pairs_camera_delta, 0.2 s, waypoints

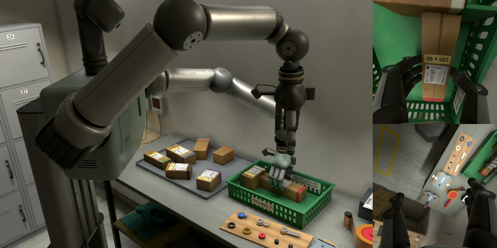R 266 31 926, 7 93 37, 18 -38 91, 126, tips 0 -75 145, 23 74 147, 0 74 147, -23 74 147. L 403 244 1495, 6 93 37, 71 -30 63, 55, tips 0 39 145, 23 -33 147, 0 -33 147, -23 -33 147. Base. Camera 869, -7 -93 -37

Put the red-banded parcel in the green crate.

R: position x=+0 y=+0 z=+0 rotation rx=+0.1 ry=+0.0 rz=-0.1 | L: position x=+0 y=-2 z=-2 rotation rx=+1.2 ry=+0.2 rz=-2.2 grip=+1 thumb thumb_x=+0 thumb_y=+1 thumb_z=+0 index index_x=+0 index_y=+0 index_z=+0 middle middle_x=+0 middle_y=+0 middle_z=+0 ring ring_x=+0 ring_y=+0 ring_z=+0 | base forward=+0 left=+0 turn_left=+0.0
